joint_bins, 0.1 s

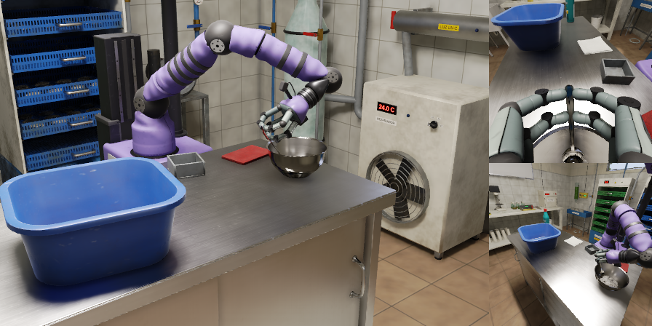R joints -15 47 31 76 -53 114 -119, 516 109 139, -15 -83 -53, -98 18 -1, 6, tips 18 -12 130, 18 10 130, -18 10 131, -18 -10 131. Torso joints 511. Camera 1692 -850 619, -75 56 -35, 60 80 -1

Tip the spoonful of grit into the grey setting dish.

130 128 130 128 131 123 130 0 128 128 128 128 128 128 128 128 128 128 128 128 128
